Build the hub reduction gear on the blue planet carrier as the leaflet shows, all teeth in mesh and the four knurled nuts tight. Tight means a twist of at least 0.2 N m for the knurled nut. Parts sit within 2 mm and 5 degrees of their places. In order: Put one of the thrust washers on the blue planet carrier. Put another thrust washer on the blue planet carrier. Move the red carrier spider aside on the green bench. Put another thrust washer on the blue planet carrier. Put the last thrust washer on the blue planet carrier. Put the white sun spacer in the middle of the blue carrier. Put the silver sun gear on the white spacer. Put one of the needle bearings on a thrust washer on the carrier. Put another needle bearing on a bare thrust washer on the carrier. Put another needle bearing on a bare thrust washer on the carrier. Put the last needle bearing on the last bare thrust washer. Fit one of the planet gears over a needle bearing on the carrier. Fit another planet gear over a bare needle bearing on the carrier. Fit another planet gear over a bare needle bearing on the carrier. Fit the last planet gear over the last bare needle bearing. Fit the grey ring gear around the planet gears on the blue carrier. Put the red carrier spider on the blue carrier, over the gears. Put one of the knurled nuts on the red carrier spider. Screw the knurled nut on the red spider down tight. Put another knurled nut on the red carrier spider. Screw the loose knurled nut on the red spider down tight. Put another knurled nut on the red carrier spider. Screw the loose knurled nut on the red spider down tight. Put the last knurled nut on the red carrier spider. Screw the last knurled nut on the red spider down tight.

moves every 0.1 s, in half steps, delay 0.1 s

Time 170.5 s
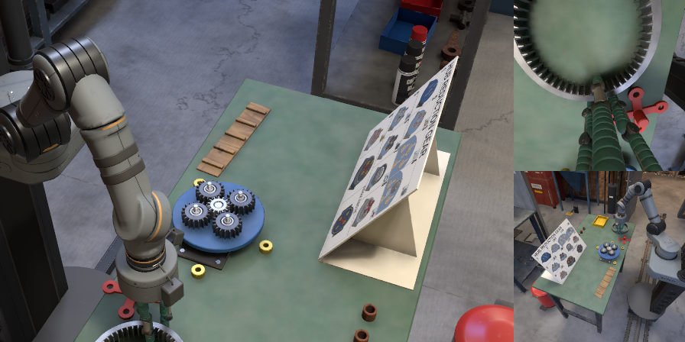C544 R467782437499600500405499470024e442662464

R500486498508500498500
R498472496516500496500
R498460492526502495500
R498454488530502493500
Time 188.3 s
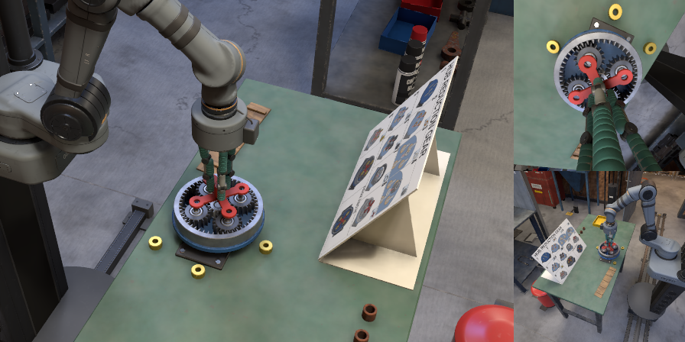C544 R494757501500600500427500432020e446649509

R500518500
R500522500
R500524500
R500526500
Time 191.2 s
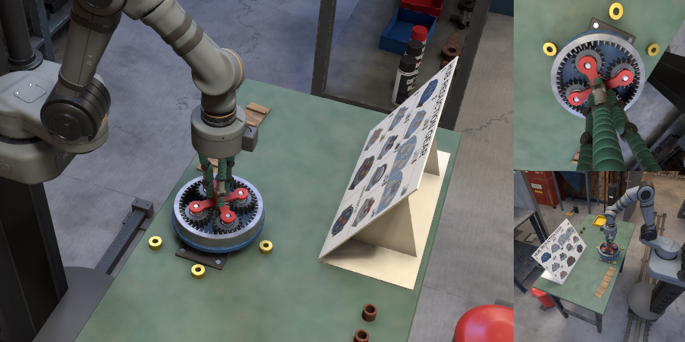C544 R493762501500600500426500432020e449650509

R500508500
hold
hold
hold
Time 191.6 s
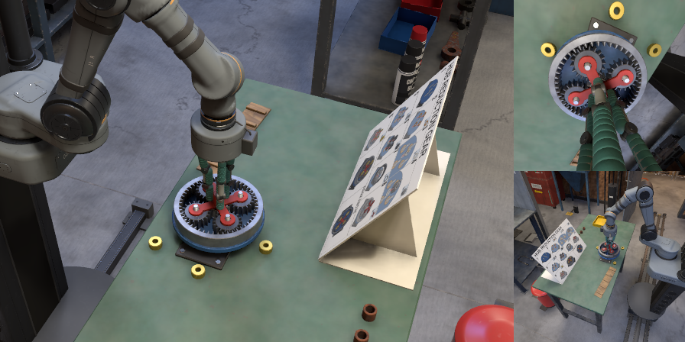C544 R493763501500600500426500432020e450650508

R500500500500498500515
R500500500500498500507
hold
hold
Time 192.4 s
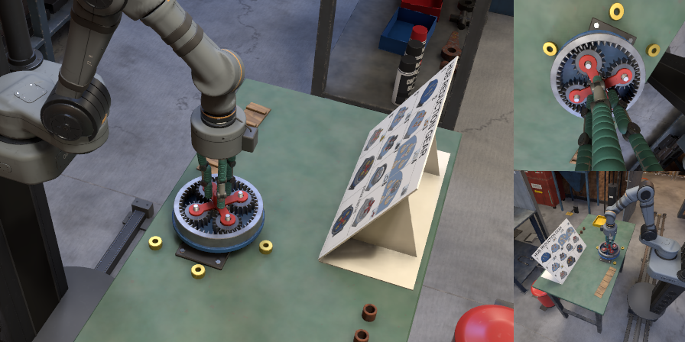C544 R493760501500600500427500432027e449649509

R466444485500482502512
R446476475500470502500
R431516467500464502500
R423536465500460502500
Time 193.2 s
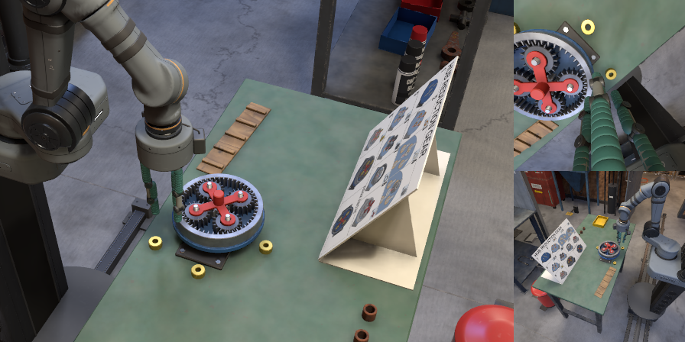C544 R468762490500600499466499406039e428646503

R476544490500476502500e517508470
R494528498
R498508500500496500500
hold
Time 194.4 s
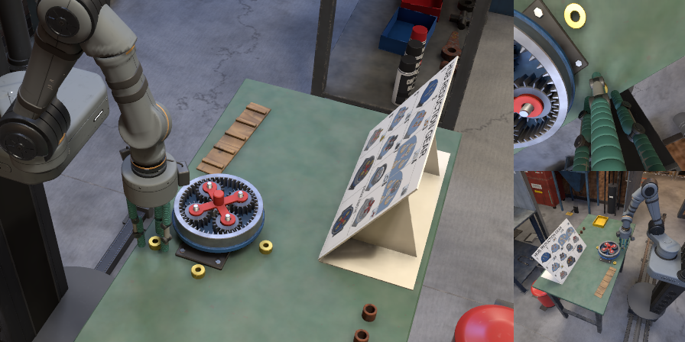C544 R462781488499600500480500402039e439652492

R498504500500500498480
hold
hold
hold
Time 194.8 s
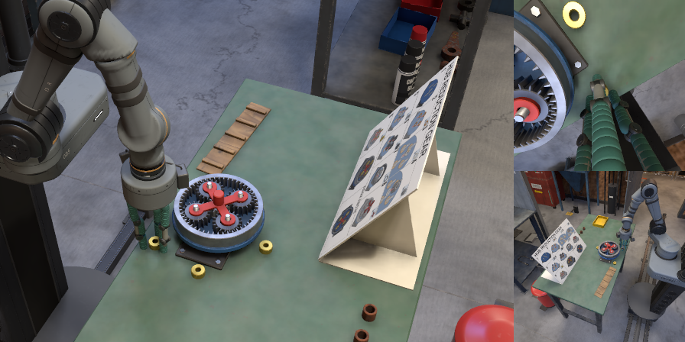C544 R462782488500600500480500402028e440654492

hold
hold
R502496500
R502478500
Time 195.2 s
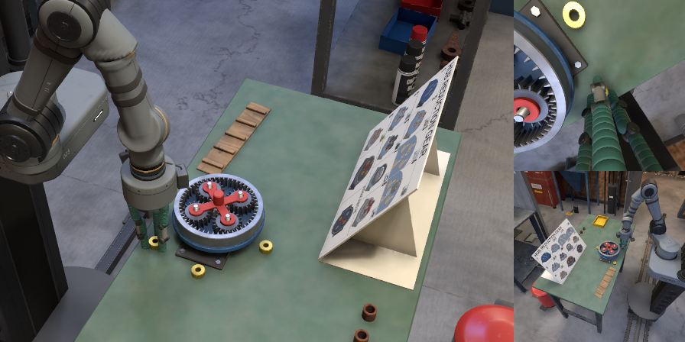C544 R462782488500600500480500402025e440654492

R502458500500496500500
R502444502500480500500e436484505
R506440504502460500500e434490501
R508450504502438500500e454494501
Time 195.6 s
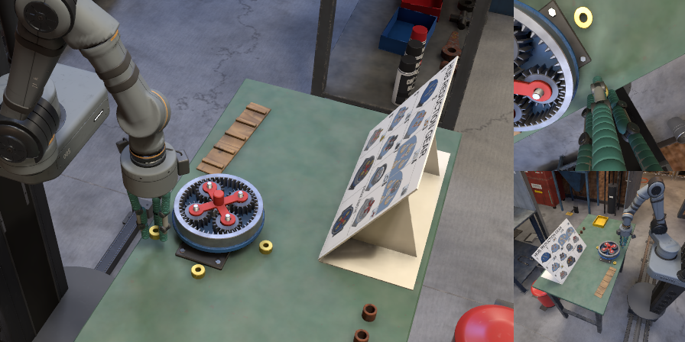C544 R463771488500600500495500400025e427650493

R512464504502422500500
R514474506500414500500
R514476508500414500500
R516476508500414500500
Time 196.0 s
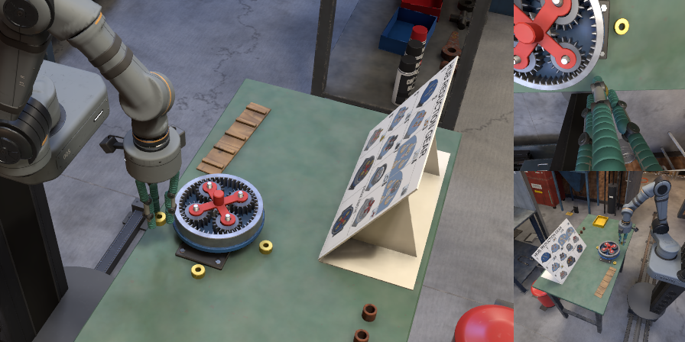C544 R466764489500600501553500415025e423649494

R520478510500414500500
R524482510498414500500
R526486510498414500500
R526490510500414500500
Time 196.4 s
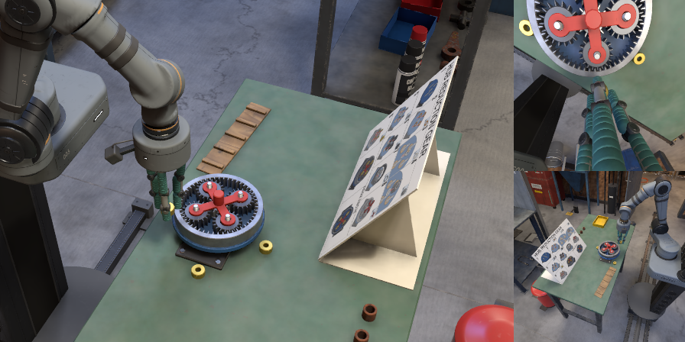C544 R470760492500600500594500465025e424649495

R526494510500414500500
R528494509500414500500
R528494511500414500500
R528496513500414498500
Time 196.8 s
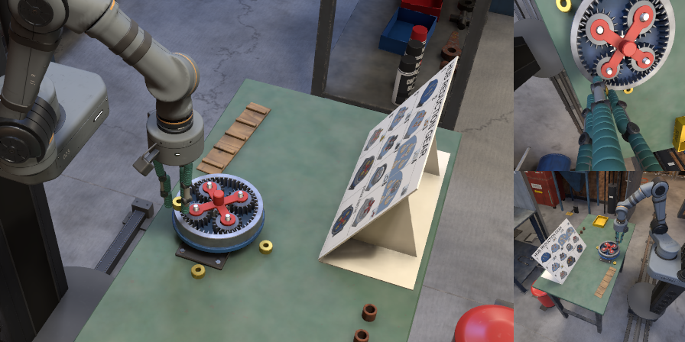C544 R476758493500600500598500521025e428650495

R528500513500414498500
R526506512500414500500
R522510510498420500500
R512508504498450498500
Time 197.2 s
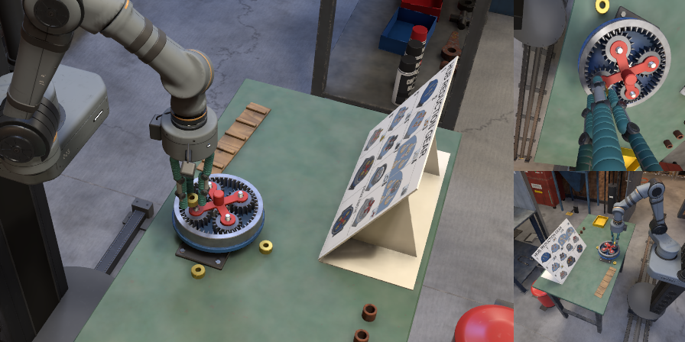C544 R482759496499600500560501580025e434651497

hold
R498498500
hold
hold
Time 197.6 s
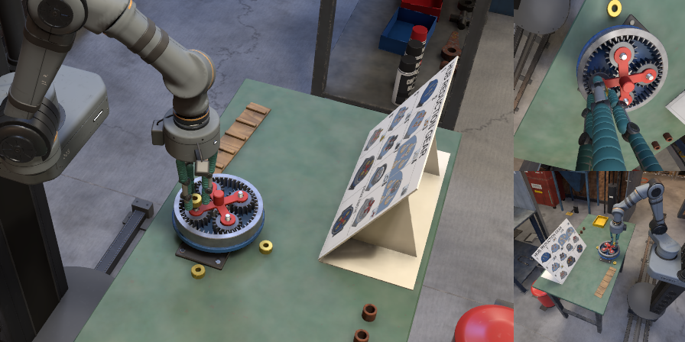C544 R482759497501600499554500584025e434651497

R502504498
R502506498
hold
R500502500
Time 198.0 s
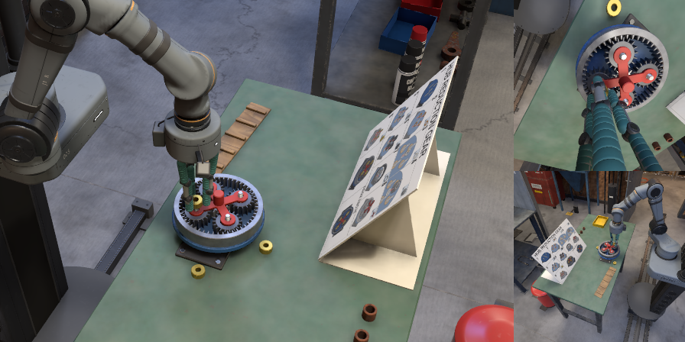C544 R483760496500600500554500584025e435651497

hold
hold
R500506500
R500512500502508502500
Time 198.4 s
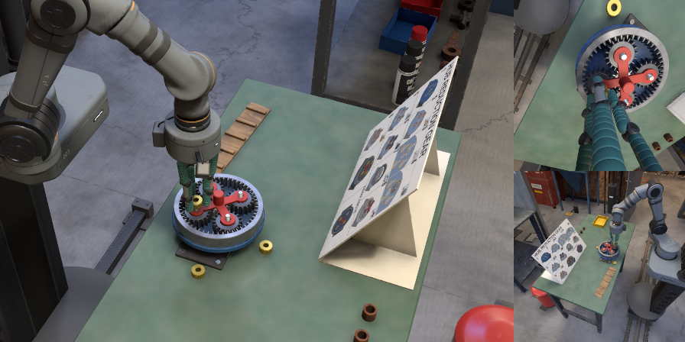C544 R483761496501600499554500584025e435651497

R500510500502548502500
R500504500500592500500
R500502502500614500500
R500502502500618502500e500504498
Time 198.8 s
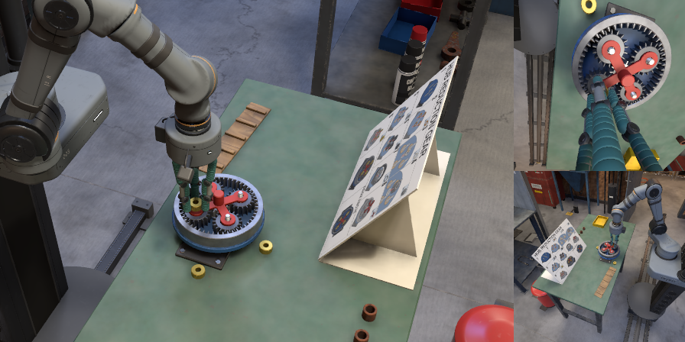C544 R482762496500600500591500541025e436652497

R500502502500618502500
R500502500500618500500
R500502500500618500500
R500502502500618500500
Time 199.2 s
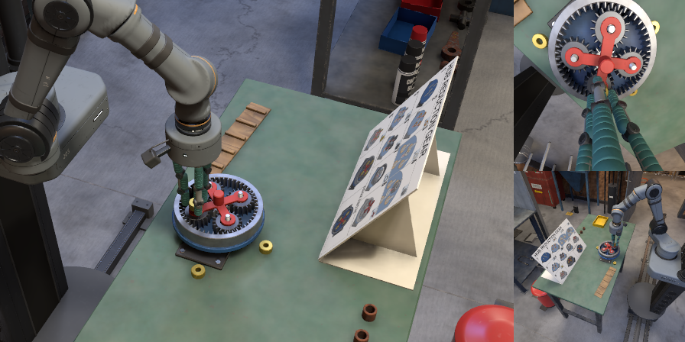C544 R482762496500600500594500466025e436652497

R500502502500618500500
R500502502500618502500
R500502500500618502500
R502502500500618500500
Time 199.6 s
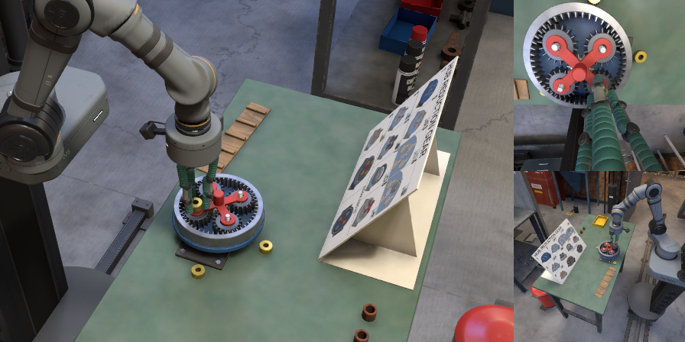C544 R482762496500600500533500405025e436652497

R502502502500618500500
R502502502500618502500
R502502502500618502500e500502498
R502502500500618500500
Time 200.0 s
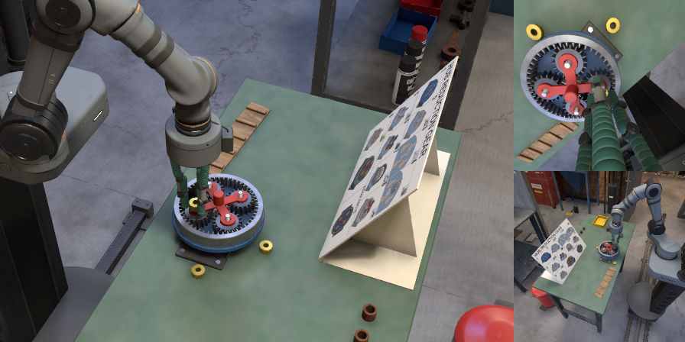C544 R482762496499600500447500415025e437651497

R502502500500616500500
R500502500500618500500
R500502500498618500500
R500502500498618500500
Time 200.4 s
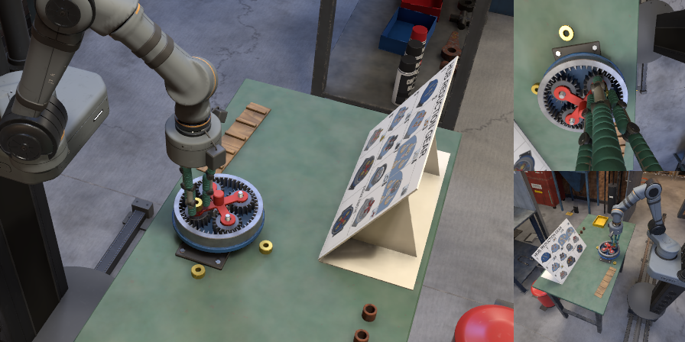C544 R482762496500600501401500487025e437651497

R500502500500618502500
R500502500500616502500
R500502500498616502500
R500502500498618502500
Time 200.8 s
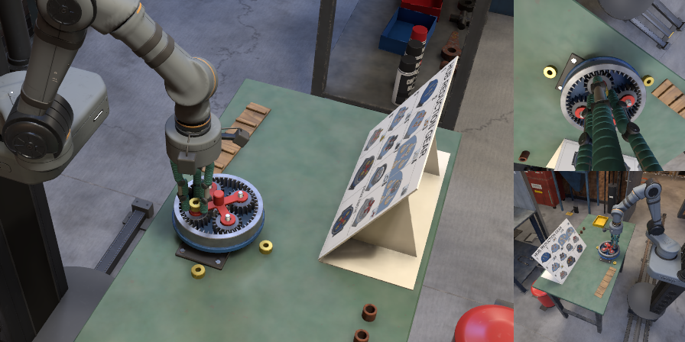C544 R482762496500600501427499568025e438650498

R500502500498618502500e502502502
R500502502500610502500
R500502502500568500500
R500500502500526500500
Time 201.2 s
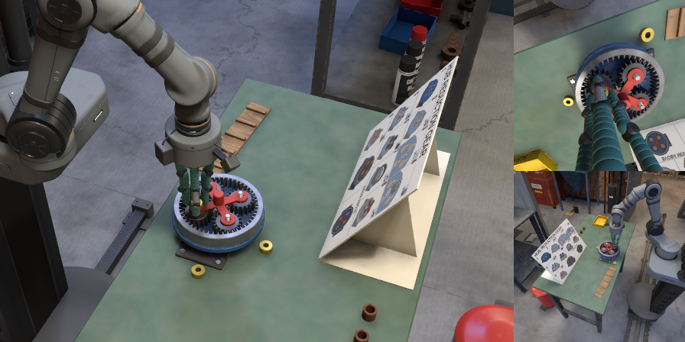C544 R482762496500600501500499600025e438650499

hold
hold
R500502500500448500514
R500502500500398500508
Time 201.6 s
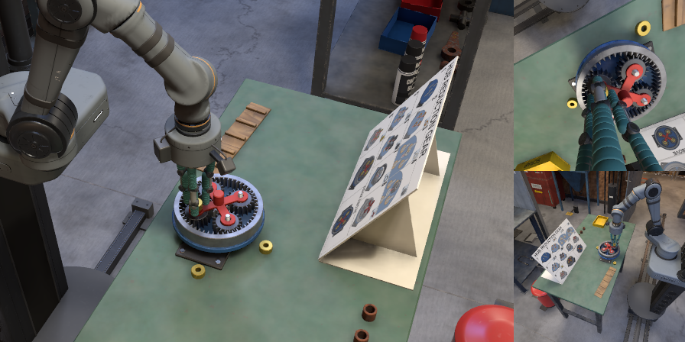C544 R482762496500600501500499600025e438650499

R500502500500382500500
R502500500500380500500
R500498500502380500500
R500500500502380500500
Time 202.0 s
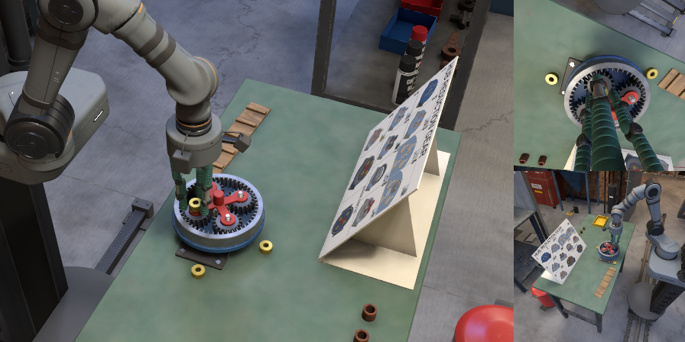C544 R483763496499600500423499564034e438651498

R500500500500380498500
R500500500500380498500
R500500500502382500500
R500500498502382500500
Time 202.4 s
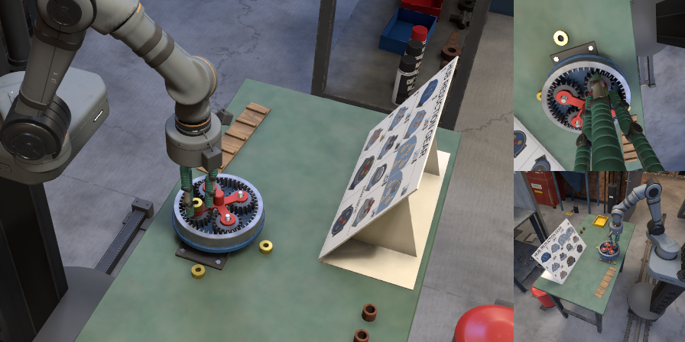C544 R482762496500600500402500479034e437651498

R500500500500382500500
R500500500500380500500
R500500500502380500500
R500500500502382500500
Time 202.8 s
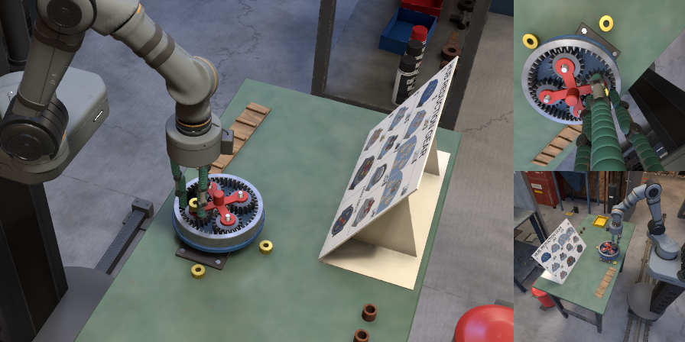C544 R482763496499600500456500410034e437651498

R500500500500382500500
R500500500500380498500
R500500500502380500500
R498500500502380500500
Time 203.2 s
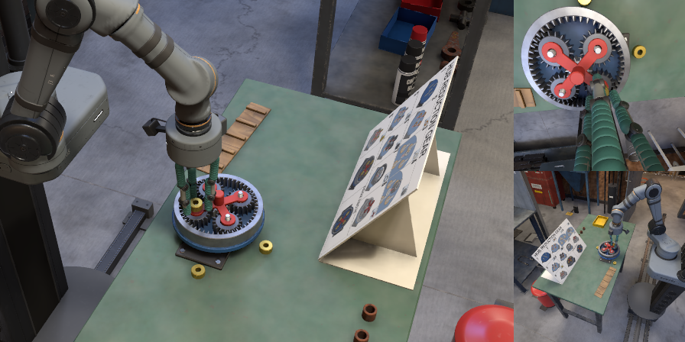C544 R482762496500600501552501415034e437652497

R500500500500380500500
R500500500500380500500
R502500500500380500500
R502500500500380498500
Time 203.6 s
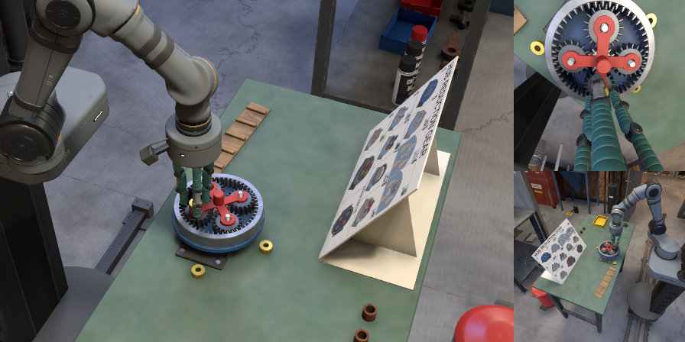C544 R482762496499600500599501488034e437652497

R500500500500380498500
R498500500500398500487
R500500500500480502500
R500500500500570502500e498504496
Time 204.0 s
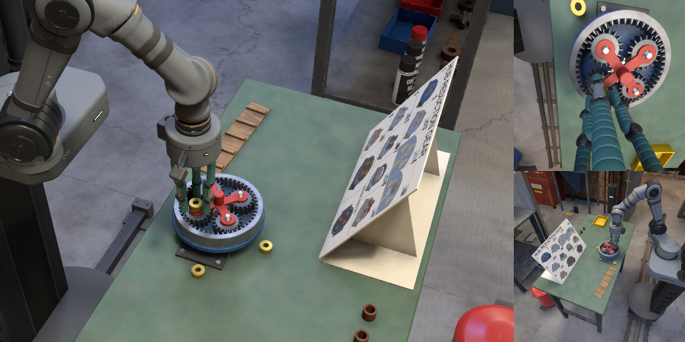C544 R482762496499600500589500545030e437652497

R500500498500612500500
R500500500500620498500
R500500500500620500500
R500500500500620502500
